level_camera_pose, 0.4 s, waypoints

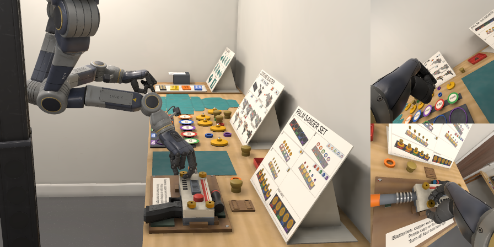R -4 553 1387, -1 100 0, 81 1 -59, 26, tips 13 27 124, 24 69 125, 5 66 124, -11 43 57, -22 41 52. L -124 394 1849, 65 76 3, -76 65 -3, 0, tips 21 -44 80, 17 -48 125, 6 -44 74, -10 -40 66, -22 -39 59. Base. Camera 614, 0 27 96, 100 -1 0
R499638597499600500581501441026t500500500i500500500m500500500r500500500l500500500 L469599712565576503424565497000t500500500i500500500m500500500r500500500l500500500 B500500500

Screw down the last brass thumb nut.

R500638597499600499599501516031t502498501m501505501r500499506l500499506 L469599713564576503424565497000t500500501
